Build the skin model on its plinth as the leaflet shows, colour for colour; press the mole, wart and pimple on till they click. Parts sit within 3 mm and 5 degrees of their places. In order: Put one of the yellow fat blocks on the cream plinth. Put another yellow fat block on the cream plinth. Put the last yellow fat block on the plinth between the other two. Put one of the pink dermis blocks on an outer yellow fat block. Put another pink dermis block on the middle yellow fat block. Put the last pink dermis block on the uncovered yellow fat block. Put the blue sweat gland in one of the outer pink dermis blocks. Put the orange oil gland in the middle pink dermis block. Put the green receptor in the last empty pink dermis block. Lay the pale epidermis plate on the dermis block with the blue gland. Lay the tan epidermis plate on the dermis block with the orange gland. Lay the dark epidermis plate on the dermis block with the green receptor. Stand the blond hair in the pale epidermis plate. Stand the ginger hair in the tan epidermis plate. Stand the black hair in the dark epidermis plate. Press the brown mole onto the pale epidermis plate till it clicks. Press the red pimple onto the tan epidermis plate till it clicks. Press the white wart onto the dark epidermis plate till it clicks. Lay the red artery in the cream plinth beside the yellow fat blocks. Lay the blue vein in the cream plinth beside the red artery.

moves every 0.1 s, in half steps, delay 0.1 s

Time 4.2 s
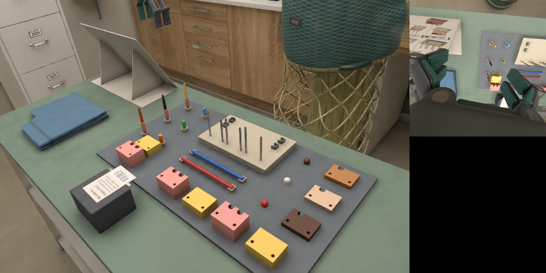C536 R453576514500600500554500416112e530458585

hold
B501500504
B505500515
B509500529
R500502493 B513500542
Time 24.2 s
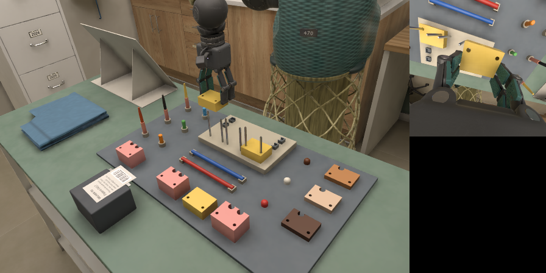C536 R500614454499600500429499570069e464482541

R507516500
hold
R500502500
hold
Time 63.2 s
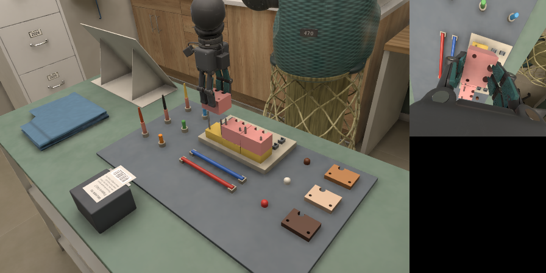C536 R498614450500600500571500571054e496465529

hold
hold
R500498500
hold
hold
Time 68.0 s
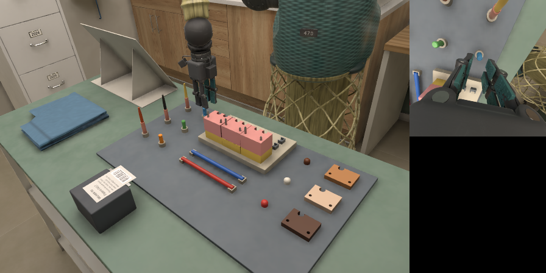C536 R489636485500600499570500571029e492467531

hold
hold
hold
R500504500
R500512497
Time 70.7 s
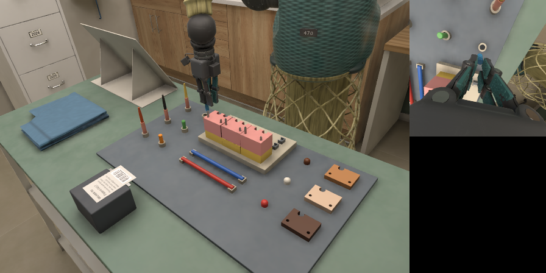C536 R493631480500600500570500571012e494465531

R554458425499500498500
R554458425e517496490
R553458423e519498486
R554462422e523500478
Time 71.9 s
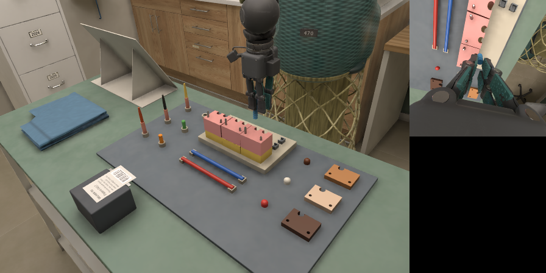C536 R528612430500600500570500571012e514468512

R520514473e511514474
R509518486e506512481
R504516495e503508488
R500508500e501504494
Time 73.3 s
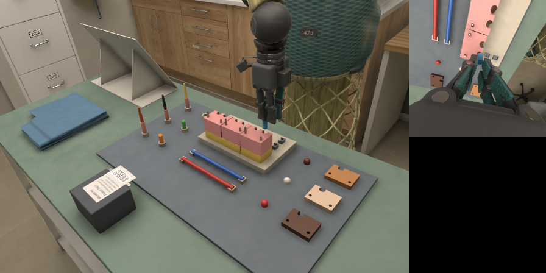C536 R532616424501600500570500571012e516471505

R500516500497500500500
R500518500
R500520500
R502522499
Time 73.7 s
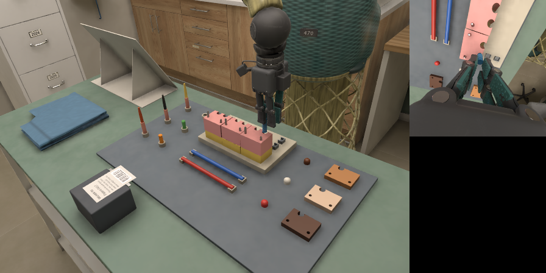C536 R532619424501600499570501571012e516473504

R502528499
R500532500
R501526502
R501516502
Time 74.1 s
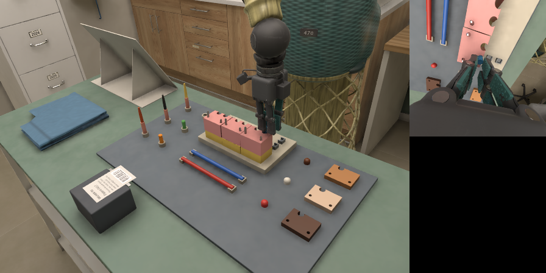C536 R532625423501600499570500571012e516475500

R500506500
hold
R500500500
hold
hold
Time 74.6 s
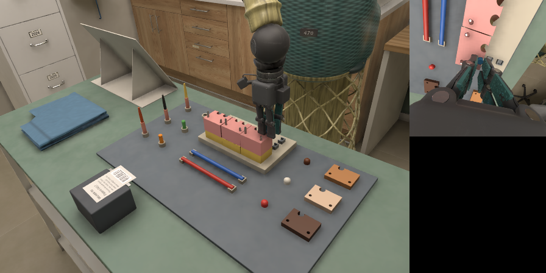C536 R532628424501600498570501571012e517476498

hold
R500500500500500500510
R500500500500500500509
hold
hold
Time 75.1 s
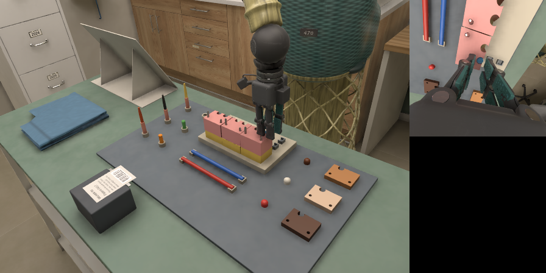C536 R532628424501600498570501571022e517477498

hold
hold
R500486500
R497472502
R480458507
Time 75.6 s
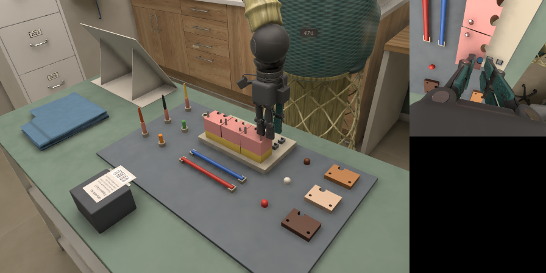C536 R532626423501600498570501571021e516475500

R461456514500500500507
R432470523
R412490529
R404500532503500500500
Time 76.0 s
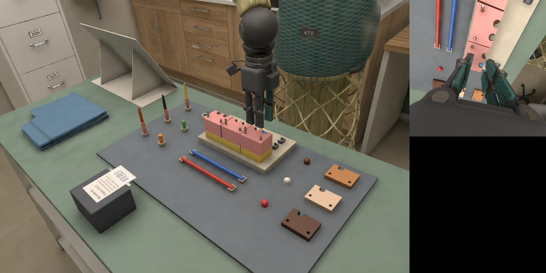C536 R521618427501600498570501571028e507472509

R401500531
R401500531
R402502533
R406510531
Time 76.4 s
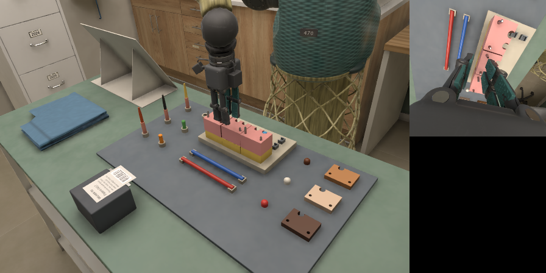C536 R502618434501600499570500571028e497472515

R407520529
R409528528
R408532531
R408532531
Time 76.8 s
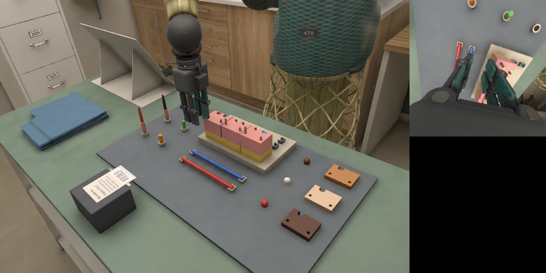C536 R481622441501600499570500571028e484476522

R412528529
R424524525501502502500e456524518
R438522521e464522515
R456526515
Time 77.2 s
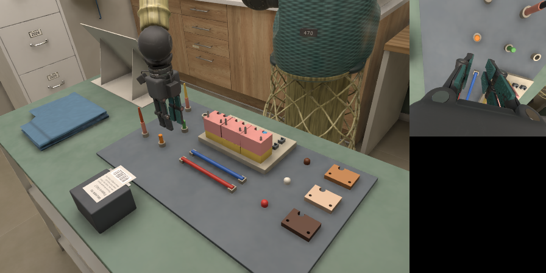C536 R461629447501600500571500571028e472482527

R470528510
R484524505
R497518502
R501510502
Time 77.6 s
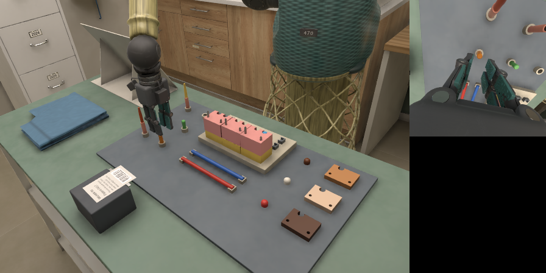C536 R454635450501600500571500571028e467487526

hold
hold
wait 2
R502504499
R502512499
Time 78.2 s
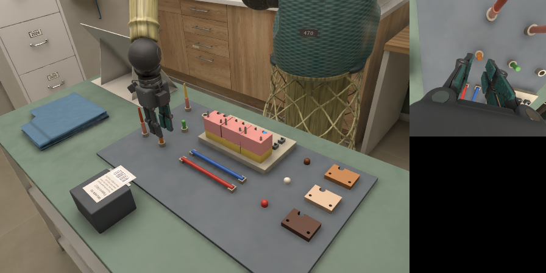C536 R454636450500600500571500571028e468487526

R502522499
R500528500501498502500
R500522500
R502512499500500500500
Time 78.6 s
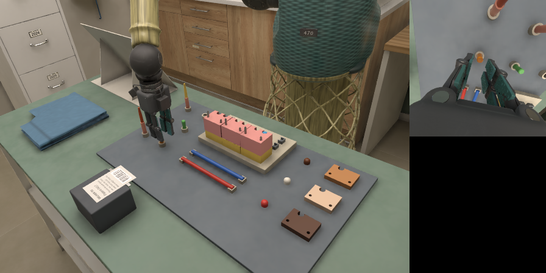C536 R454641450500600500570500571028e467489523

R503506500
R501502502
R500500500
R500500500500500500478
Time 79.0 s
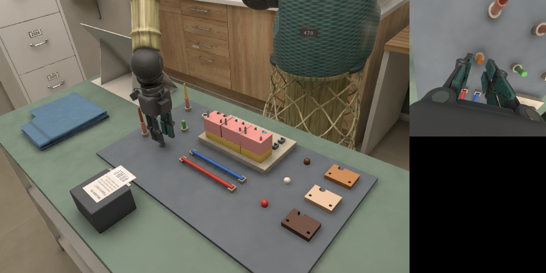C536 R454642450500600500570500571028e467490522

hold
hold
hold
hold
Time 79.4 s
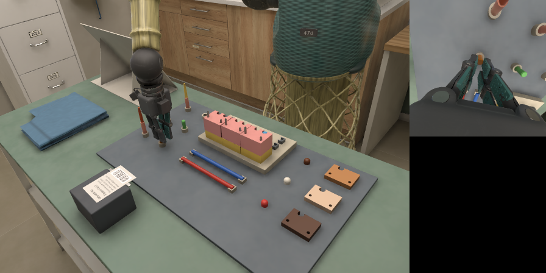C536 R454643450500600500570500571012e467490522

hold
R502486499
R503470498
R518454497
R535444494
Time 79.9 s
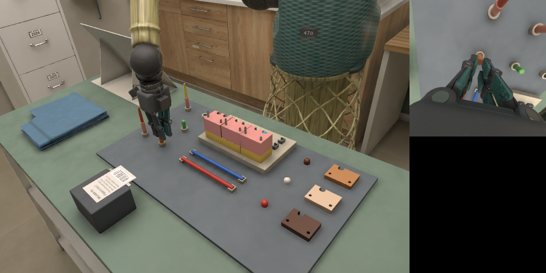C536 R455637449500600500570500571012e469487525

R562444489
R582448483
R593452481
R593452481
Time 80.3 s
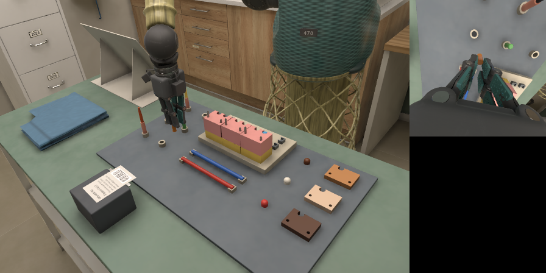C536 R469627446500600500570500571012e477479525

R594450482
R594450482
R596452481
R596458481
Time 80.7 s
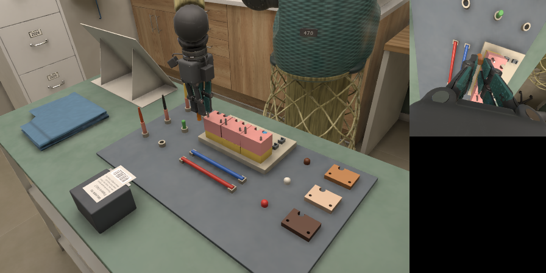C536 R490616442500600500570500571012e490471524

R591468482e545482494
R584480482e542488489
R575492484e538492484
R565502487e534496479
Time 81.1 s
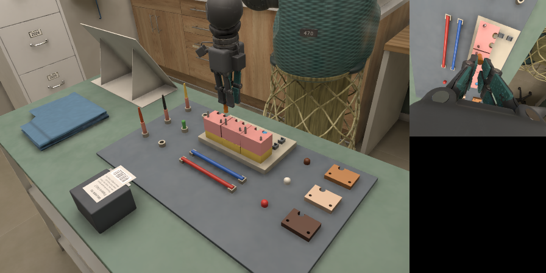C536 R511610438500600500570500571012e504466521

R550516490e526502475
R535528494e517508472
R519528496e508510477
R506520498e502508486
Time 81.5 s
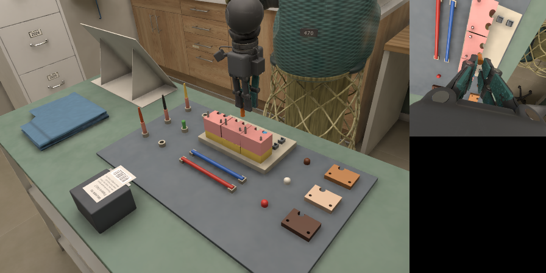C536 R519615436500600501570500571012e509467515

R503510500e498504494
Re499502498
R500500500498500501500
hold
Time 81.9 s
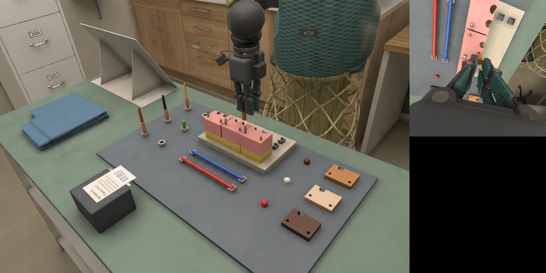C536 R519616436500600500570500571012e509468514

hold
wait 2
R500506500
R501512502500500497500
R501516502
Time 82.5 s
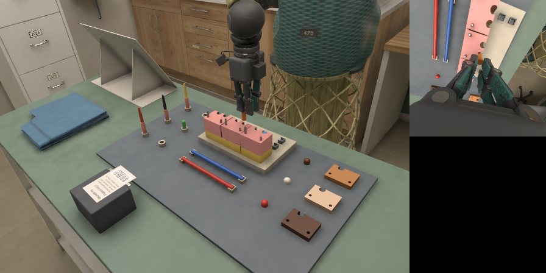C536 R519617436500600500570500571012e508468514

R500518500499500498500
R500520500
R501522502
R500528500
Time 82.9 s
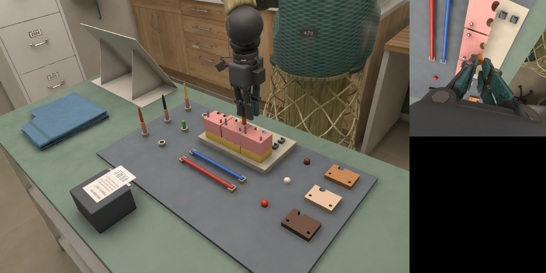C536 R519621436501600499570500571012e508470511

R500532500
R500526500
R500516500
R501506502
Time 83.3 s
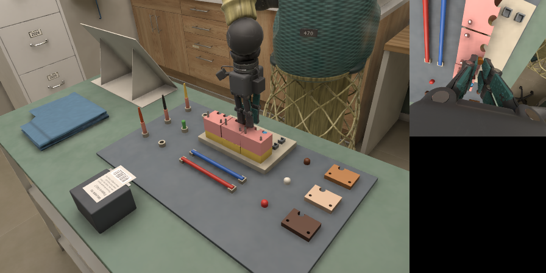C536 R519627436501600499570499571012e508473508

hold
hold
hold
hold
R500500500500500500510
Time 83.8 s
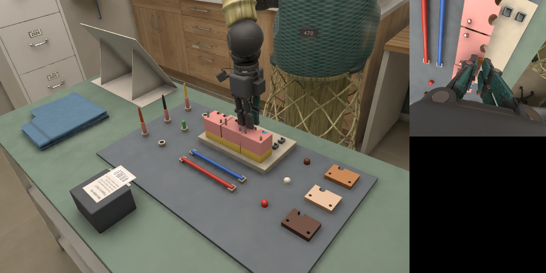C536 R519628436501600499570500571012e508473507

R500500500500500500509
hold
hold
hold
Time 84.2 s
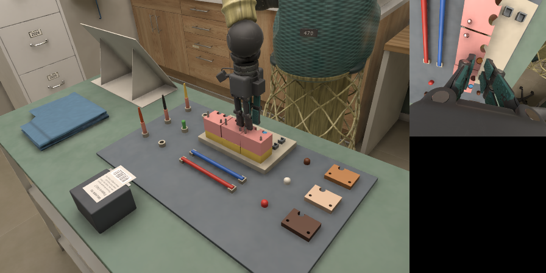C536 R519628436501600499570500571021e508473507

hold
R500488500
R498476501
R487460510
R472454519500500500507
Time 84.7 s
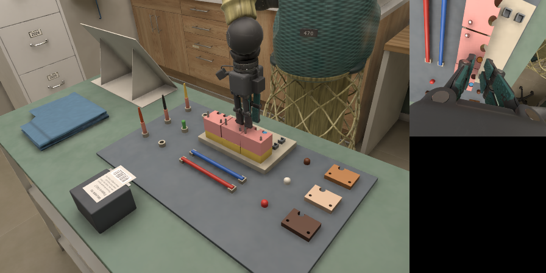C536 R519625437501600499570500571021e508472509

R448468534
R431488544
R421498549
R418500551501500502500
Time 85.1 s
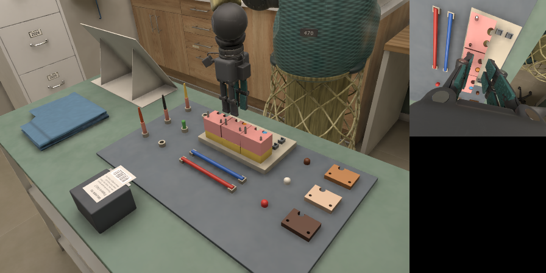C536 R506618445501600499570500571028e498468523

R418500551
R424500549
R435504543
R445510536
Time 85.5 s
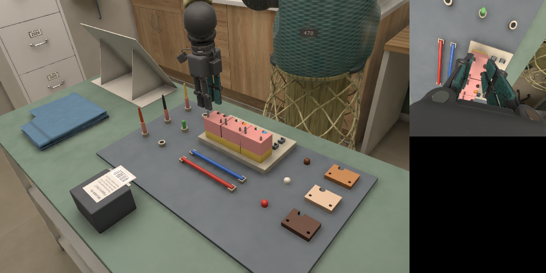C536 R491619455501600499570500571028e490467531

R448526531
R450542530
R453546530
R459544528501500502500
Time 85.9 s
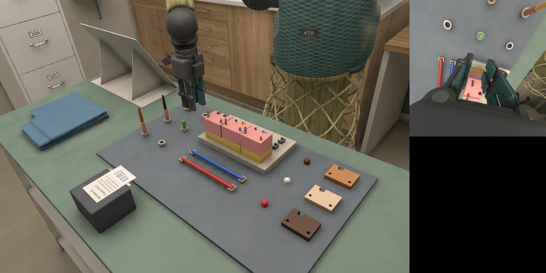C536 R478626463501600499570500571028e481471534

R471540522
R482538513
R492530506
R496518501
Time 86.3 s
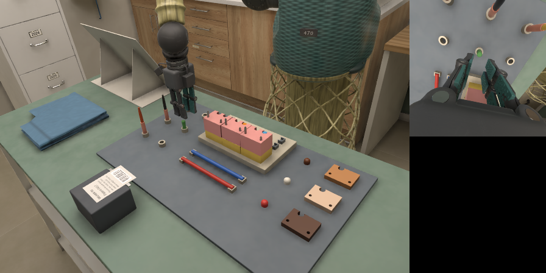C536 R472634467501600500570500571028e478475532

R500508500
hold
hold
hold
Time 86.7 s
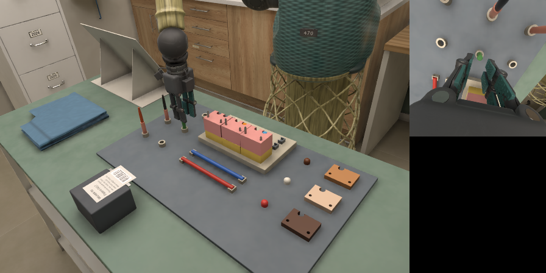C536 R471636467500600500570500571028e478476530

hold
R501506502
R501512502
R502520499
R502526499
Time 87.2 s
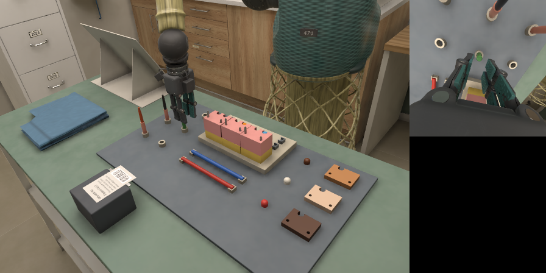C536 R472638468500600500570500571028e478477529

R501524502
R500514500
R502504499
hold
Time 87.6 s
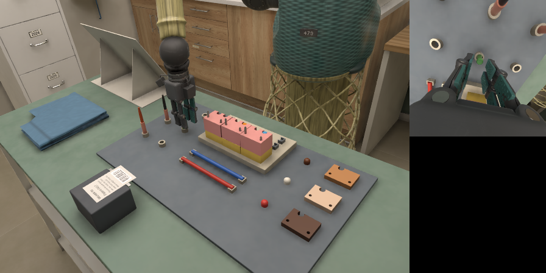C536 R471642467500600500570500571028e478479525

R500500500500500500478
R500500500
hold
hold
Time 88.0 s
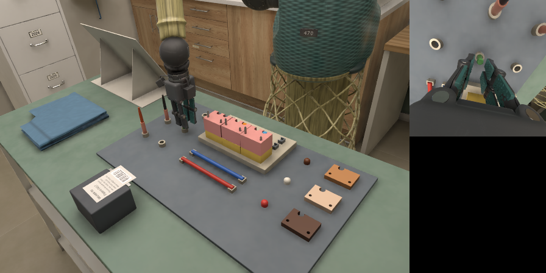C536 R472642467500600500570500571014e477479525

hold
hold
R500488500
R503472500
R514452495
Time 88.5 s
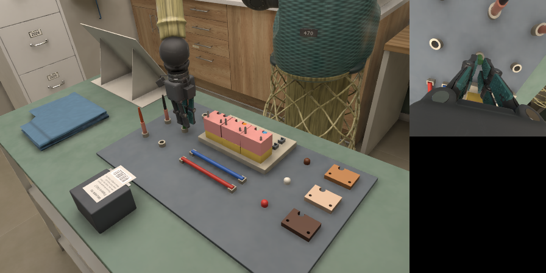C536 R471642467500600500570500571012e478479525

R526438488
R540430477
R557430470e534466522
R566432465e539470516
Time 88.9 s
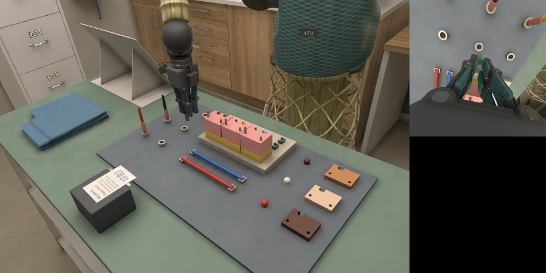C536 R477629465500600499570500571012e483472532

R570438463e542472509
R574452462e542480496
R576466461e541486485
R568478464e534492479
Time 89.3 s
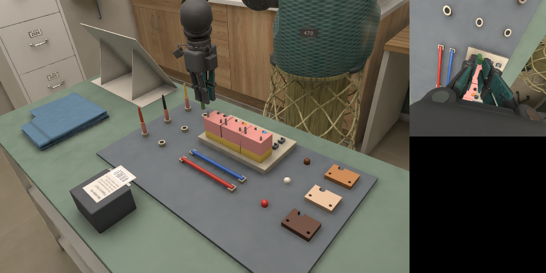C536 R492616457500600500570500571012e493465533

R556486468
R540500477
R529512486
R517516492
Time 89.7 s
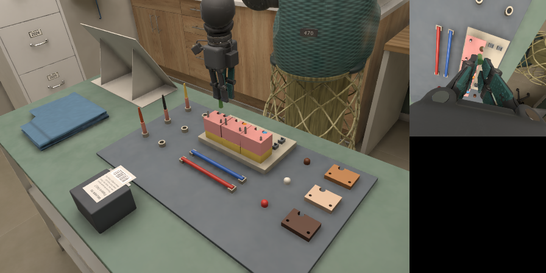C536 R504613450500600500570500571012e500464528

R508516497
R502510499
hold
hold
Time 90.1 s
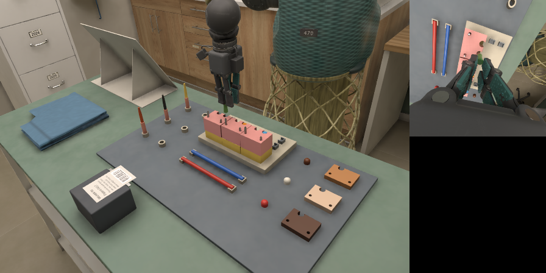C536 R507616449500600500570500571012e501465525

hold
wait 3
R498506501
R497512502
R498516501
